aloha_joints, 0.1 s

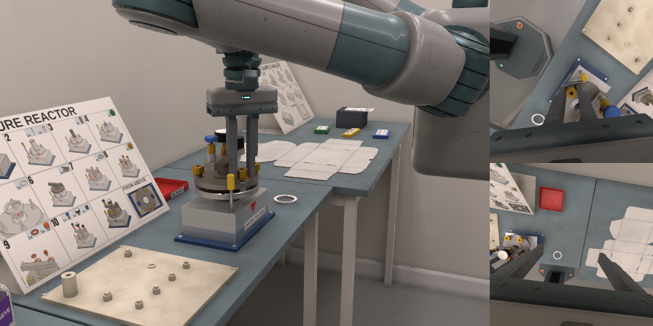R joints 122 25 -95 87 -62 100 -117, 591 -109 368, 0 0 -100, 0 -100 0, 128. L joints 114 45 -108 135 -81 77 40, 436 188 140, 3 -2 -100, 73 68 1, 25. Torso joints 630. Base. Camera 42 1028 414, 40 -88 -27, -91 -41 -2
[1.984, 0.782, -1.888, 2.362, -1.412, 1.337, 0.696, 0.19, 2.126, 0.434, -1.654, 1.519, -1.075, 1.747, -2.035, 1.00, 0.630, 0.000, 0.000, 0.000]

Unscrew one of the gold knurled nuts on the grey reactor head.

[2.009, 0.780, -1.919, 2.362, -1.404, 1.312, 1.324, 0.00, 2.127, 0.434, -1.654, 1.518, -1.075, 1.747, -2.035, 1.00, 0.630, 0.000, 0.000, 0.000]
